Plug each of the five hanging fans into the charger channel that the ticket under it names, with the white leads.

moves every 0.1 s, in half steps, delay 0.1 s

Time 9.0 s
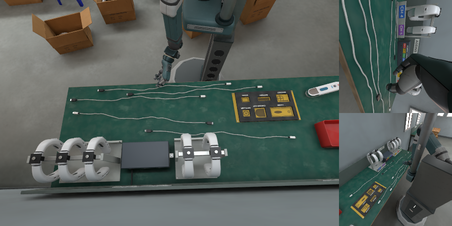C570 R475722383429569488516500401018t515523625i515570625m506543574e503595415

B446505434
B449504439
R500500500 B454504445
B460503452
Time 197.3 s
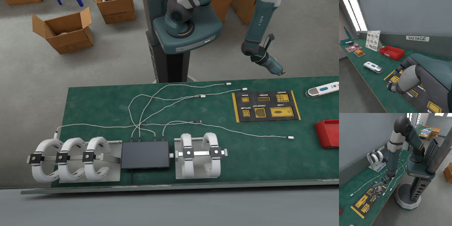C570 R637698380567567531542501409016t515526624i515569626m506543574e567580396

R520502389498518501500
R519502387498518501500
R518504390500516500500
R517504388499516498500
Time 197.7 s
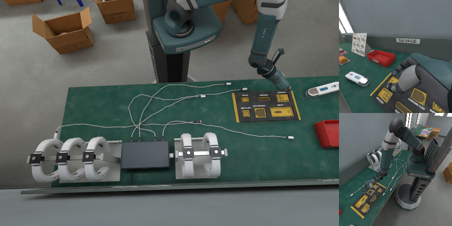C570 R642699354571567521528501404016t515526624i515569626m506543574e566584384

R518502390497516499500
R518502390500514500500
R518502390500514500500
R518506390500514500500
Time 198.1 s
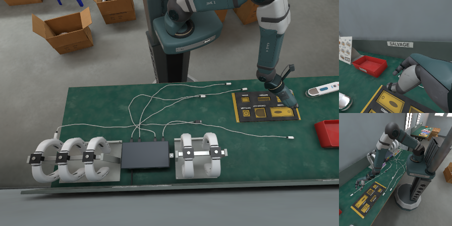C570 R646699334573567514519500402016t515526624i515569626m506543574e566589378

R517520394498512501500
R515536401498510501500
R511564421500508500500
R508586439500506500500
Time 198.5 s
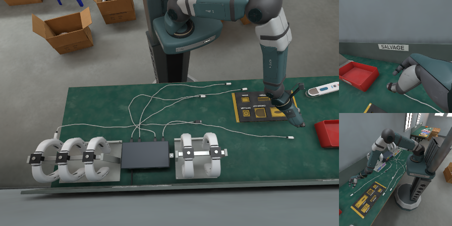C570 R651705310574567507509500400016t515526624i515569626m506543574e567604367

R506600458499504498500
R502602472
R502590485
R506574492500500500500
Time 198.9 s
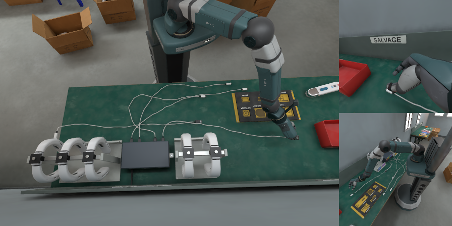C570 R652725302574567505507500400016t515526624i515569626m506543574e570624362

R507564496
R506554498
R504532499
R500512500
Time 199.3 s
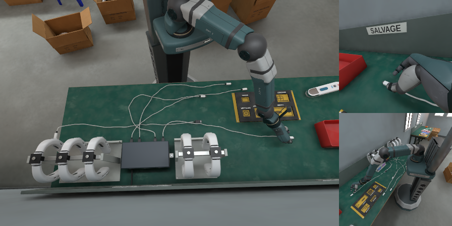C570 R654737301574567505507500400016t515526624i515569626m506543574e571634362

hold
hold
R508508498
R516516497500498500500
